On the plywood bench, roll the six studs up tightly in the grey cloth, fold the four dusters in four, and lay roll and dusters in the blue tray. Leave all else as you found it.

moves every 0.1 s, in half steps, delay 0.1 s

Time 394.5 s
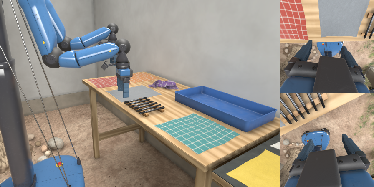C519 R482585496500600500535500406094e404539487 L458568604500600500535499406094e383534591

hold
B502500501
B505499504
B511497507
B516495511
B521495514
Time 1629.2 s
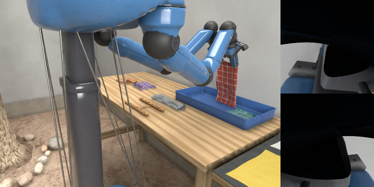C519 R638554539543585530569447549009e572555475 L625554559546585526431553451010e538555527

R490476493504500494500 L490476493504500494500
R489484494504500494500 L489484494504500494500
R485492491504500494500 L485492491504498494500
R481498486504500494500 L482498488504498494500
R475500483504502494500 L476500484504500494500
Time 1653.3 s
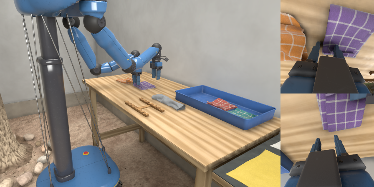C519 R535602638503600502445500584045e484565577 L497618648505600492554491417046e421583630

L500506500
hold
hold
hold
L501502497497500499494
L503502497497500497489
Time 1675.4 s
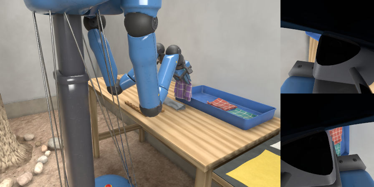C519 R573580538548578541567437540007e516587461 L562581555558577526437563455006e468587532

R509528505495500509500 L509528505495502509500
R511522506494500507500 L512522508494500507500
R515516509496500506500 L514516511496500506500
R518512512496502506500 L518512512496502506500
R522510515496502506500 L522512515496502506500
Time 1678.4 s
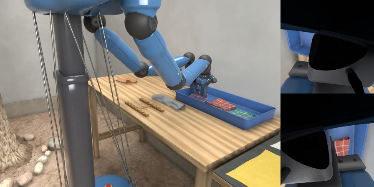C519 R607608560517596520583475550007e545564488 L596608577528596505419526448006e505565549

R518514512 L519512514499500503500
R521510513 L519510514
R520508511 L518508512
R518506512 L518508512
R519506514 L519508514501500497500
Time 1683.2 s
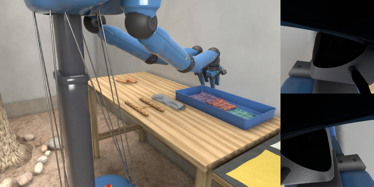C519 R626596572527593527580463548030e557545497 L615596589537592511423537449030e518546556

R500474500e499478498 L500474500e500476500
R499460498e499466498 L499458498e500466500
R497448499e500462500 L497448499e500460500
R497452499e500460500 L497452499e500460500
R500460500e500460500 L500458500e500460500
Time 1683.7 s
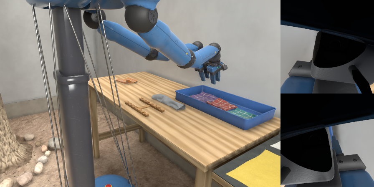C519 R627587572527592527579463548030e557538497 L615587589537592511423537449030e518539556

R500464500e500462500 L500464500e500462500
R500464500e499464498 L500464500e500462500
R500466500e499464498 L500466500e499462498
R500474500e499464498 L500476500e499464498
Re499478498 Le499480498
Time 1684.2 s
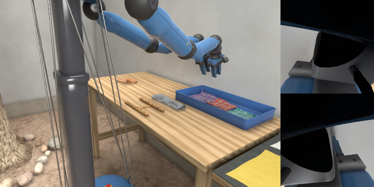C519 R627577572527592527579463548030e557528497 L615577589537592511423537449030e518529556

hold
hold
hold
hold
B500501500
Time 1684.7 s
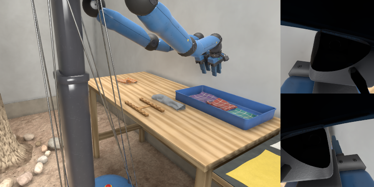C519 R627576572527593527580463548030e557525497 L615576589537592511423537449030e518526556

R497498499 L497496499 B500505500
B500512500
B500521500
L498500505500500500500 B500529500
L496500506 B500536500
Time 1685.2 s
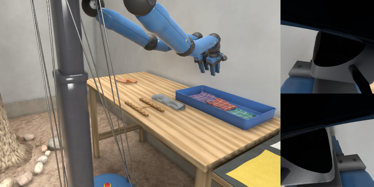C519 R624576575527592527580463548030e554525502 L613576593537592511422537449030e515526560

B500543500
B500549500
B500553499
B500557500
B500560500
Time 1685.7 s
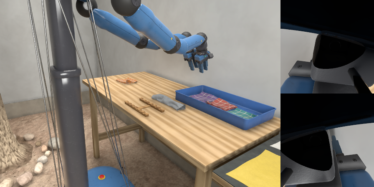C519 R610576597527592527580463548030e540525522 L599576614537592511422537449030e502526580

B500563500
B499565500
B499566500
B500565500
B500563500
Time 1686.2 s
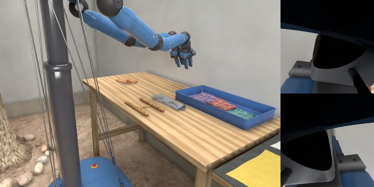C519 R591576626527593527580463548030e521525551 L580576643537592511422537449030e483526610

B500560499
B500557499
B500553500
B500548500
B500542500
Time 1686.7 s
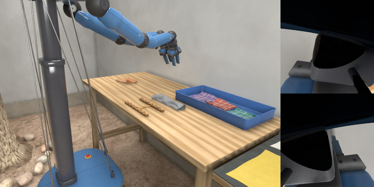C519 R573576654527593527580463548030e503525579 L562576671537592511422537449030e465526637

B500535500
B500529500
B500521500
B500513500
hold
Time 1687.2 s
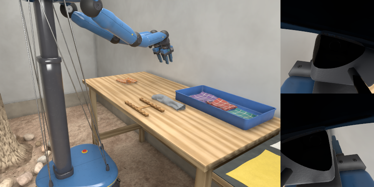C519 R563576669527593526580463548030e493525594 L552576686537592511422537449030e455526653

hold
hold
hold
hold
hold
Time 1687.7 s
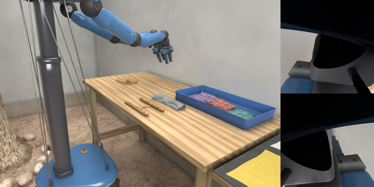C519 R563576669527592527580463548030e493525595 L552576686537592511422537449030e454526653

hold
hold
hold
R497502493498496501500 L488502499498496501500
R491504489496492500503 L476504500496492502503
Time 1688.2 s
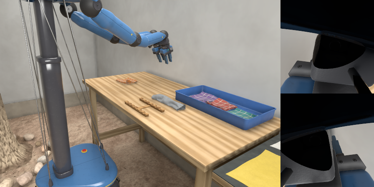C519 R563576670527593527580463548030e493525595 L552576687537592511422537449030e454526654

R487506486495488498500 L467506499494488501500
R485508485495486498506 L460508498494486501506
R483510481493482499500 L454510499492484501500
R480512478491480500503 L449512498492480501500
R480514478491480500500 L446514495493478503500
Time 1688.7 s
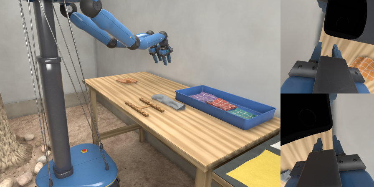C519 R559578666525594525573465559036e491531593 L542578686535593510429534439036e448536653

R478514479491478500500 L445514494491478504505
R476514476491476500500 L443514494488476503500
R476514476491474500505 L440514493490476502500
R474516476489474500500 L440516492491474504500
R475514478490474502500 L443516490491474504504
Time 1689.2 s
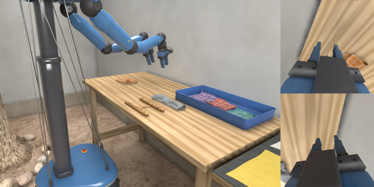C519 R553582659520595522557470576044e487538589 L526582685531595509444526422041e437547650

R475514478492474501500 L446516487491474504500
R476516480494474501500 L450516485491474504500
R477514482492476501500 L453514483491476504500
R479512483491476500503 L460512483493478505500
R478512485494476501500 L463514481493476505500
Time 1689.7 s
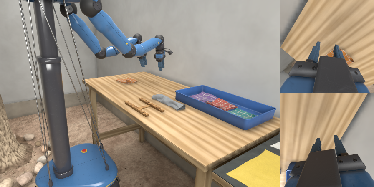C519 R546586654514597518537478590044e484543585 L512586681526596508464517408045e427555647

R477512488494476501500 L466516478493476505500
R475512489494476501500 L465516476493476505500
R473512492496474502503 L465516476495474504500
R472514495496472502500 L464516477495474504500
R472514495495472502500 L464516477493474505500
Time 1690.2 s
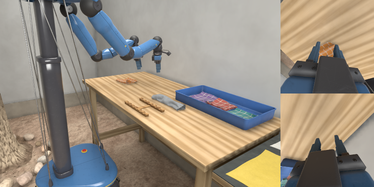C519 R540590651510598516514483598047e481546583 L502590675520598508486511401045e420560643

R470512496496472502500 L464518477493472505500
R471514498497472503500 L465518476496470506500
R469514498497472503500 L465516476496472506500
R470512500497472503500 L466516478496472506500
R470512500499472503500 L469516479498472505500
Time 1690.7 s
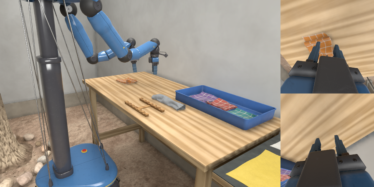C519 R532594650504599514487486598047e478549582 L492595669513599507513506401045e414564639

R470512500499474503500 L469518479498474505500
R472512501499476503500 L469516479498476505500
R475510502499476503500 L471514480500476504500
R475510502501476502500 L475514483500476504500
R475510502501478502500 L476514484500478504500
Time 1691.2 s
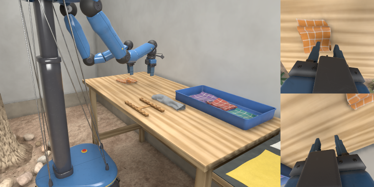C519 R524597650498599513463487592047e475551581 L484600663506599508537505407045e408566636

R479508503501482502500 L479510487500482504500
R482506504501484502500 L481510486499484503500
R484506503501486502500 L486508489499486503500
R488504503500490500500 L490506491501490502500
R495502502500494500500
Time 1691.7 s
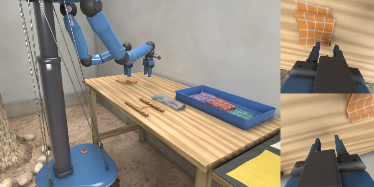C519 R518599651494599513448486584047e473552581 L478603659501600509553507415045e404568634

R498500501
L500500500
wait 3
L498500501
R498500501
hold
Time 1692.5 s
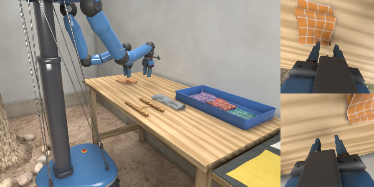C519 R517600651494599513446486583047e473552581 L477603659501600509554507416045e403568634

hold
R500498500
hold
L500502500499498503500
L498510501
R500500500 L498518501500500504500
L498522501499500507500
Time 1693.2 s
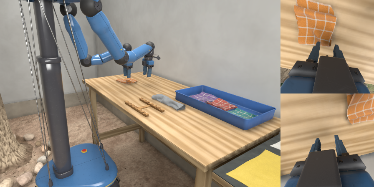C519 R517600651494599513446486583047e473552581 L477604659500600509555507417045e403568634

L498522501
L498522501499500503500
L500522500499500503500
L500518500
L500516500
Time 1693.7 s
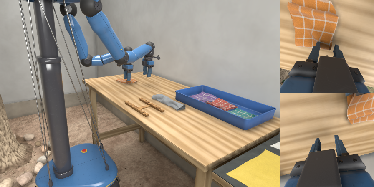C519 R517600651494599513446486583047e473552581 L477611659495600507554509417045e404567634

L500516500
L500516500
L500516500
L500514500
L499512498
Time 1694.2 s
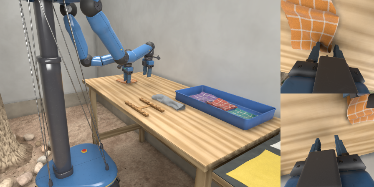C519 R517600651494599513446486583047e473552581 L477616659495600507554509417045e404568634

L499510498
L500508500
L500508500
L500508500
hold
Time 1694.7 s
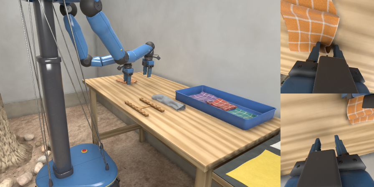C519 R517600651494599513446486583047e473552581 L477619659495600508554509417045e403568634

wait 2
L497502503503500501495
L495502504505500502490
L494502507506500504500
L492502508504500505485
L494502507503500503500
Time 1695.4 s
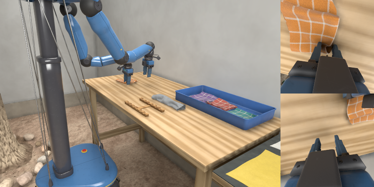C519 R517600651494599513446486583047e473552581 L477619660494599510554512417036e404568634

L496502506503500503492
L496502506505500502500
L496502506505500502496
L495502509503500503500
L495500509503500503495
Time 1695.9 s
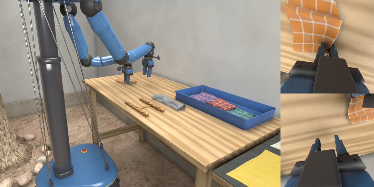C519 R517600651494599513446486583047e473552581 L476619661492599513554516417019e404568634

L496500506505500502500
L497500503505500502497
L497500503
L497500503500500500494
L496500506500500500494
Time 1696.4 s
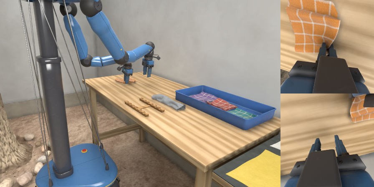C519 R517600651494599513446486583047e473552581 L475619662490598516554519418012e404568633

L496504506
L495504504
hold
L498504501500500500490
hold
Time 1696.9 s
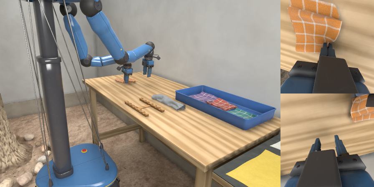C519 R517600651494599513446486583047e473552581 L474618663490598516553519418005e404568634

hold
R493500505 L500502500
R488502512 L500496500
R483504516 L498494501
R478502520 L498494501
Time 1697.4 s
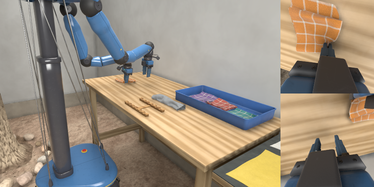C519 R516600652494599513446486583047e472552581 L475617664490598517553520418003e404568634

R477502521 L499494498499500498500
R476504519 L499496498499500494500
R476506519 L499498498500500489500
R474506520 L502498499499502487500
R474506520498500501500 L502498499499502483500
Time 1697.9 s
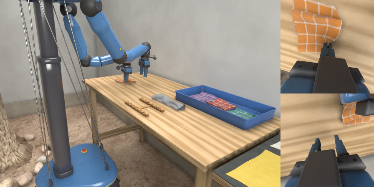C519 R510601657494599513446486583047e470552584 L474616663493598516554518418003e401568633

R474506520 L501498497498502481500
R472506521498500501500 L501498497499502478500
R473508523497500499500 L501500497499502478500
R473508523497500499500 L502500499499502478500
R474508520498500501500 L502500499500502480500
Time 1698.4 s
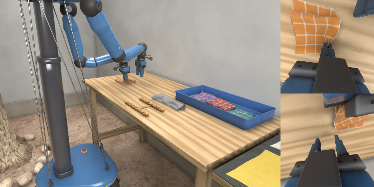C519 R502603664494599511446488583047e467550588 L475616663512598515555506417003e392570631

R473508518498500501500 L500502500499502483500
R476506519497500499500 L501502497499500487500
R479506518497500499500 L502502499499500492500
R482506514496500502500 L500502500
R485506511
